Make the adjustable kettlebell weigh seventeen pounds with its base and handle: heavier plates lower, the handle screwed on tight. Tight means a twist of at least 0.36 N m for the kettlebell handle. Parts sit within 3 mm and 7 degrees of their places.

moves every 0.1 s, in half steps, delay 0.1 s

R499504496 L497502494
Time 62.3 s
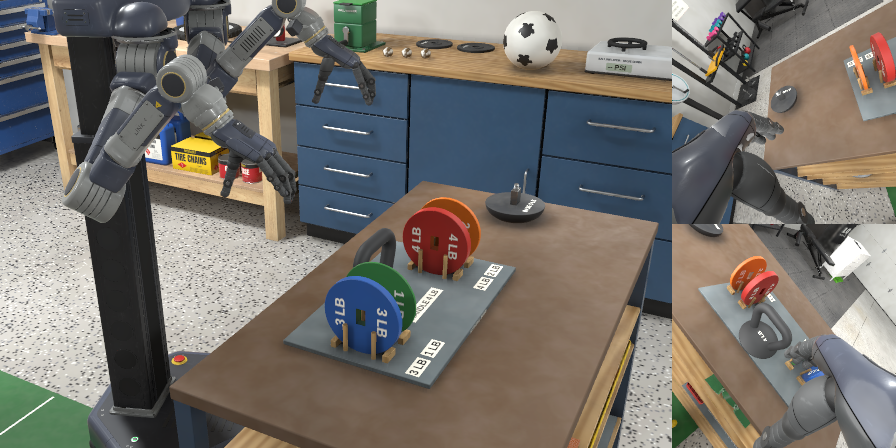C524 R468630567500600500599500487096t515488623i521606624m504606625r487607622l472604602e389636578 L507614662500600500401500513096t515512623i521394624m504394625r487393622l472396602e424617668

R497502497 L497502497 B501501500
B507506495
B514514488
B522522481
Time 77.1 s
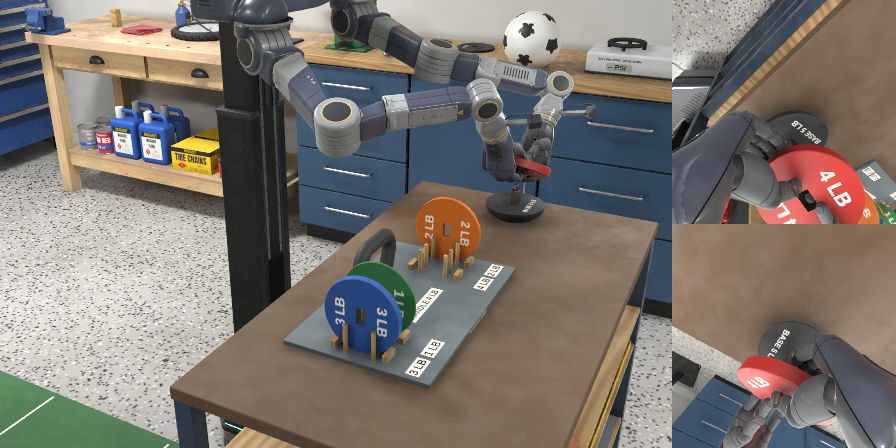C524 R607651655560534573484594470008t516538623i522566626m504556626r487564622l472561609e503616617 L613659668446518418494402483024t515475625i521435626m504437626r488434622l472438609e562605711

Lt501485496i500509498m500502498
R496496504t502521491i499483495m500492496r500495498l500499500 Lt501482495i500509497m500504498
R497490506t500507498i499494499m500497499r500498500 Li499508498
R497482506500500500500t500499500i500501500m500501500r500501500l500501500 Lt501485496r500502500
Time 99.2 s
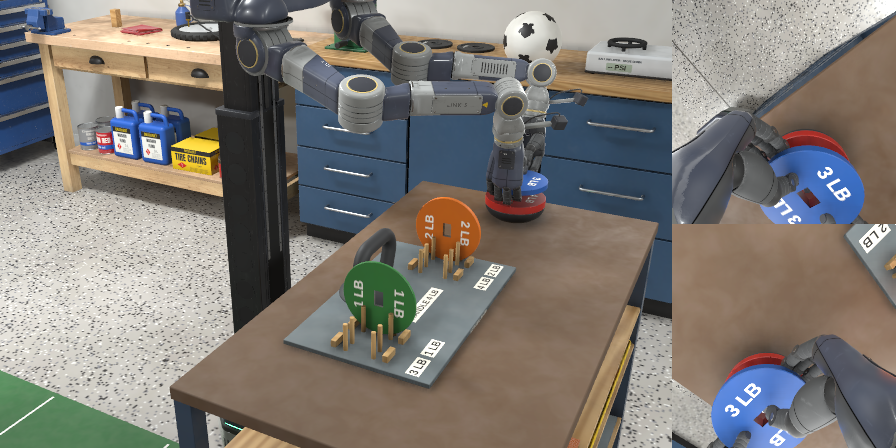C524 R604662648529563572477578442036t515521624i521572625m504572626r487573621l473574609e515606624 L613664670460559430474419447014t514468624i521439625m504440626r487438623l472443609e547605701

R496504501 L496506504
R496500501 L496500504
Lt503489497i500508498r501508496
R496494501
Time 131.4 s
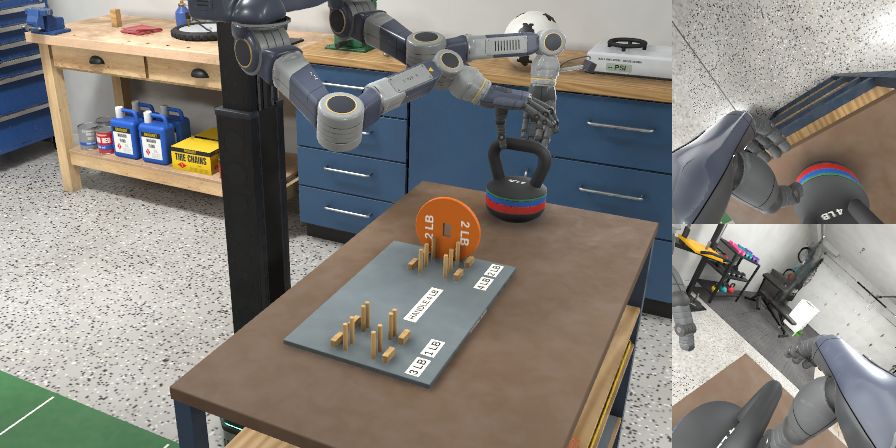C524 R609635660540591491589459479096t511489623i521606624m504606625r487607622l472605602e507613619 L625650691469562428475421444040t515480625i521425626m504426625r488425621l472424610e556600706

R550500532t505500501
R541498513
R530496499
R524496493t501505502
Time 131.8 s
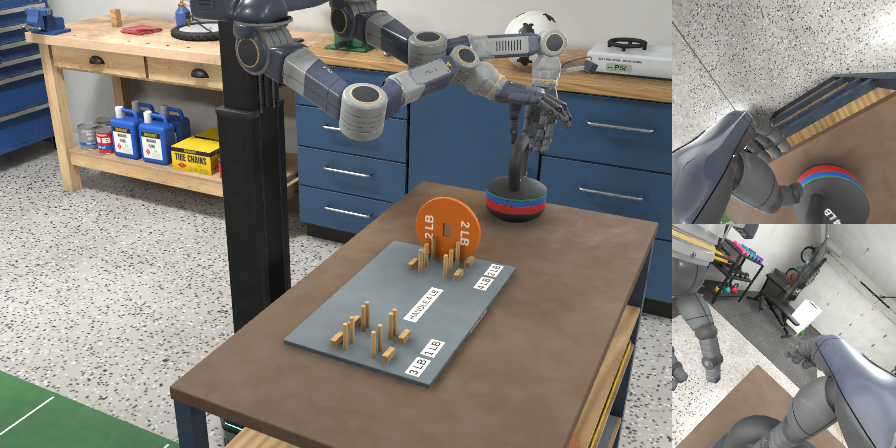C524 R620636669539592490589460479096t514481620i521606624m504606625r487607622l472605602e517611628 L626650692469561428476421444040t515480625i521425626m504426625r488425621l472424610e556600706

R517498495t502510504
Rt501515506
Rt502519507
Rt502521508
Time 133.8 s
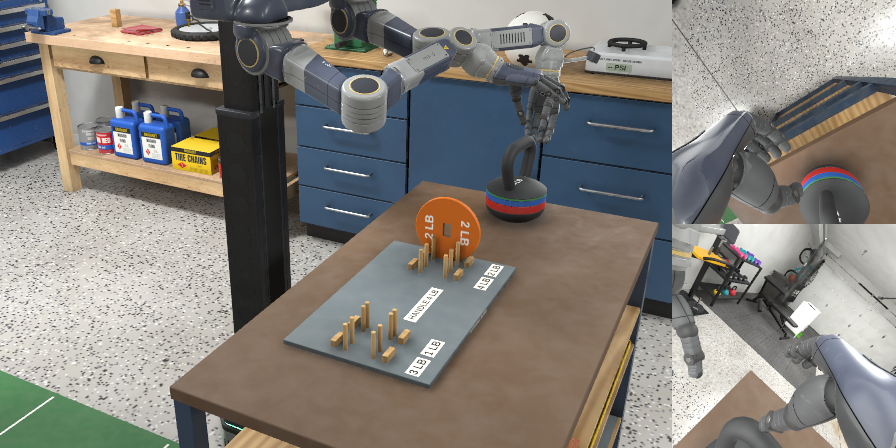C524 R614622668540591491589459479090t516501626i521606624m504606625r487607622l472605602e515604623 L629645697469562428476421444040t515480625i521425626m504426625r488425621l472424610e560597708

R439452484e472484471 L503484511
R455466488e479488478 L503490509
R475482494e489492489 L503494506
R490494498
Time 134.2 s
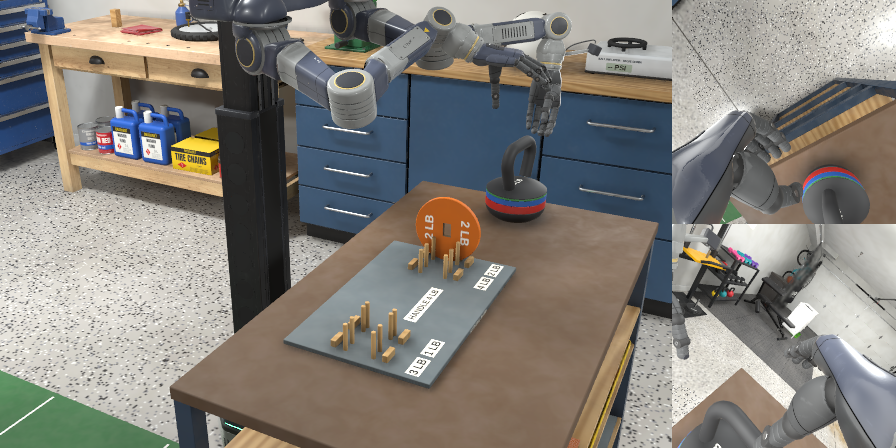C524 R603613664540591491589459479096t515488623i521606624m504606625r487607622l472605602e510601618 L629642699469562428476421444040t515480625i521425626m504426625r488425621l472424610e561596709

hold
hold
hold
hold
hold
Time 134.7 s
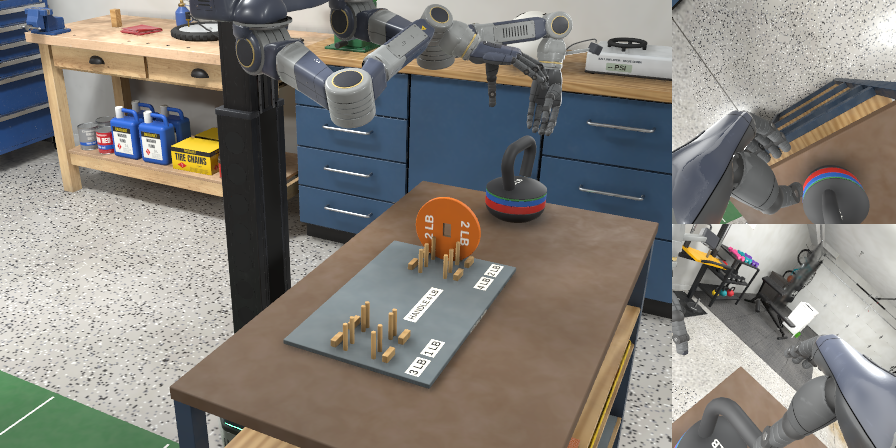C524 R603613664539591491589459479096t515488623i521606624m504606625r487607622l472605602e510601618 L630642699469561428476421444040t515480625i521425626m504426625r488425621l472424610e561595709

R500500500 L496498501
hold
hold
L497500500
hold
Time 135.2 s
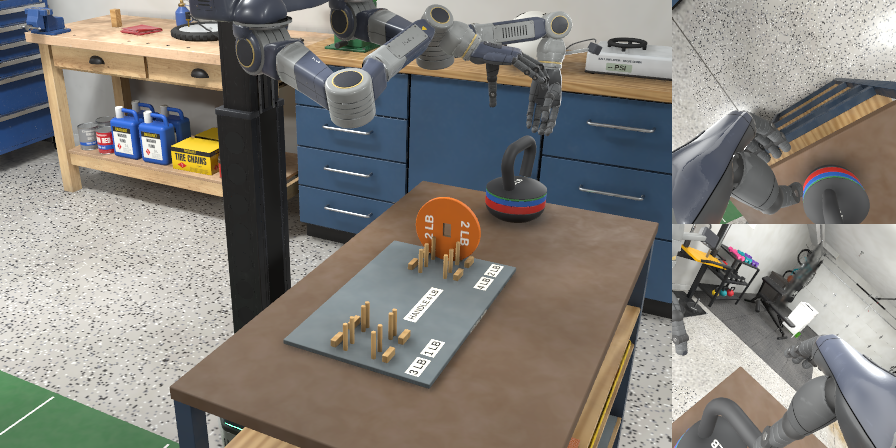C524 R603613664539591490589459479096t515488623i521606624m504606625r487607622l472605602e510601618 L629642699469561428476421444040t515480625i521425626m504426625r488425621l472424610e561595709

hold
hold
hold
hold
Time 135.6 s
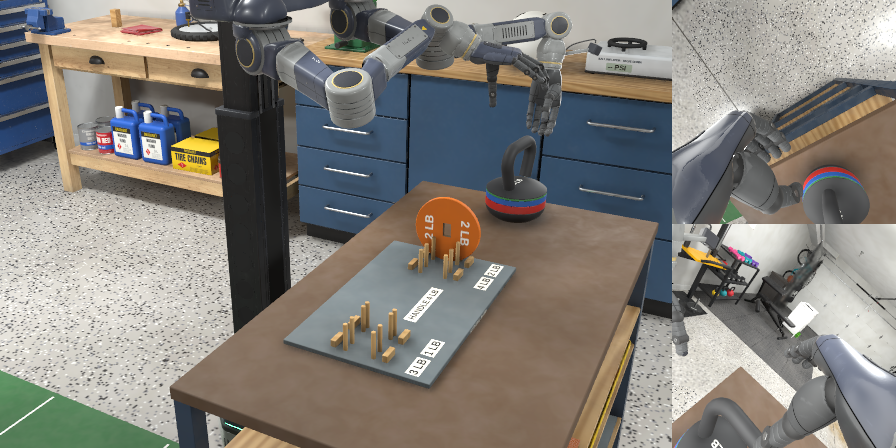C524 R603613664539591491589459479096t515488623i521606624m504606625r487607622l472605602e510601618 L629642699469561428476421444040t515480625i521425626m504426625r488425621l472424610e561596709

hold
hold
hold
hold
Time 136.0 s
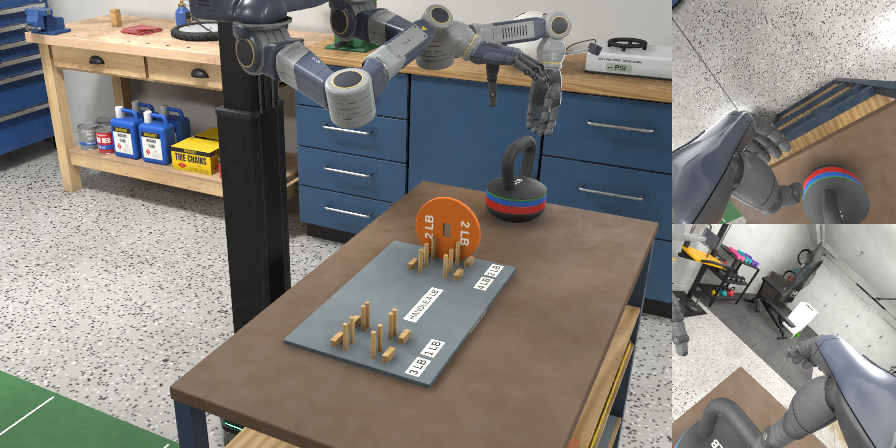C524 R603613664539591491589459479096t515488623i521606624m504606625r487607622l472605602e510601618 L629642699469561428476421444040t515480625i521425626m504426625r488425621l472424610e561596709

done
